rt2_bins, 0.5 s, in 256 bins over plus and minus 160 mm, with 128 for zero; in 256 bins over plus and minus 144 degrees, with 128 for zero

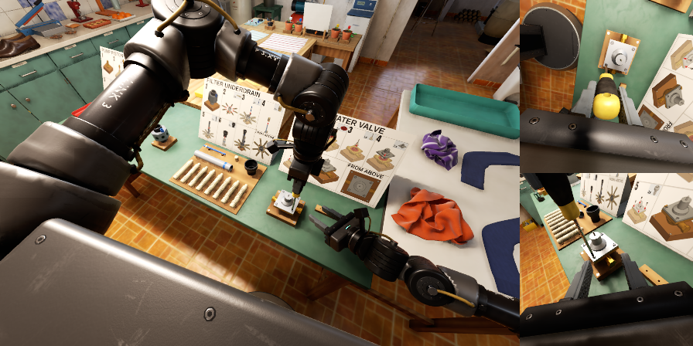R 449 -65 132, 55 72 -43, 79 -61 0, 46. L 467 22 236, 0 0 -100, 99 -13 0, 33. Base. Camera 121 24 705, 58 20 -79, 32 -95 0

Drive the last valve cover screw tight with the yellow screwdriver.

0 128 128 128 128 128 128 147 129 127 125 128 128 92 254 128 128 128
